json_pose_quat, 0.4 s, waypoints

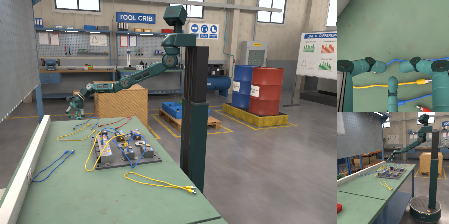R 715 -215 912, 22 -7 -97, -93 -31 -19, 25, tips 0 -21 137, 18 11 137, -18 10 136. Base. Camera 682 1664 1414, -33 -91 -24, -94 33 2
{"arm": {"position": [0.715, -0.215, 0.912], "rotation": [0.035, -0.802, 0.586, -0.110], "gripper": 0.025, "thumb": [0.000, -0.021, 0.137], "index": [0.018, 0.011, 0.137], "middle": [-0.018, 0.010, 0.136]}, "base": [0.000, 0.000, 0.000]}

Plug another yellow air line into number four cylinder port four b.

{"arm": {"position": [0.625, -0.087, 0.907], "rotation": [-0.192, -0.772, 0.597, -0.099], "index": [0.018, 0.010, 0.137]}}
